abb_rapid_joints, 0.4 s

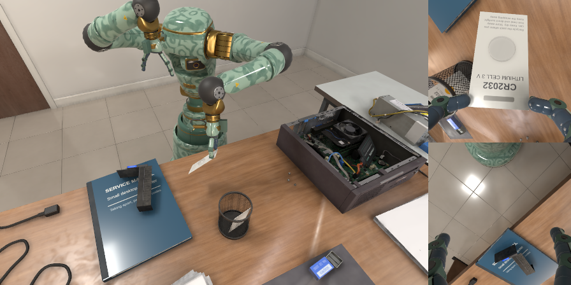R joints 113 10 -66 93 106 -115 -1, 357 32 261, 0 0 -100, 0 100 0, 83, tips 0 -50 96, 0 49 97. L joints 120 52 -110 89 85 -77 48, 514 273 133, 30 14 -94, -93 -18 -32, 44, tips 0 27 85, 0 -27 85. Torso joints 235. Camera 924 422 589, -68 -25 -69, -34 94 0
T_ROB_R: MoveAbsJ [112.9,10.5,-66.1,92.9,105.9,-114.8,-1.4], vmax, fine, tool0;
T_ROB_R: g_MoveTo 83.2;
T_ROB_R: Set_thumb [0.0,-49.5,96.4];
T_ROB_R: Set_index [0.0,49.0,96.9];
T_ROB_L: MoveAbsJ [120.1,52.4,-110.0,89.4,85.4,-77.5,48.3], vmax, fine, tool0;
T_ROB_L: g_MoveTo 43.8;
T_ROB_L: Set_thumb [0.0,27.5,84.9];
T_ROB_L: Set_index [0.0,-27.2,84.7];
Set_torso [235.2];

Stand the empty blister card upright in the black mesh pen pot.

T_ROB_R: MoveAbsJ [113.2,10.3,-66.0,92.7,106.0,-114.9,-1.3], vmax, fine, tool0;
T_ROB_L: MoveAbsJ [124.5,43.6,-115.8,74.2,78.6,-78.5,17.6], vmax, fine, tool0;
T_ROB_L: g_MoveTo 29.1;
T_ROB_L: Set_thumb [0.0,21.7,83.6];
T_ROB_L: Set_index [0.0,-18.8,82.8];
Set_torso [233.8];
